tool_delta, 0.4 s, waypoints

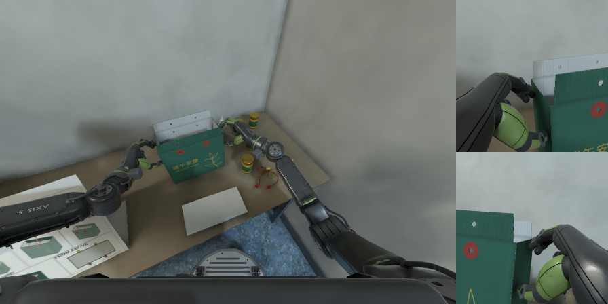R -19 445 468, -82 50 26, -22 -70 68, 57, tips 13 11 124, 22 83 125, 6 83 125, -10 40 65, -22 39 59. L -269 442 360, 38 67 63, 44 47 -77, 57, tips 15 -12 124, 22 -85 126, 6 -83 125, -10 -41 65, -22 -39 58. Base. Head 0 50. Camera 1392, 0 77 64, 100 0 0

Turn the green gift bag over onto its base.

R496488511501501499500t501500501i502499500r500500500l500500500 L493510513499501501499t501500500i501503499m500501500r500500500l500500500 B500500500 E500500
